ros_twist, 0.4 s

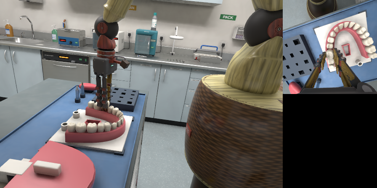R 529 -88 92, 0 0 -100, 36 93 0, 27. Base. Camera 415 565 404, -4 -92 -38, -100 0 10

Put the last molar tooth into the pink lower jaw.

twist: {linear: {x: 0.000, y: 0.000, z: -0.038}, angular: {x: -0.01, y: -0.01, z: 0.00}}
gripper: {position: 0.038}
cmd_vel: {linear: {x: 0.000, y: 0.000}, angular: {z: 0.000}}
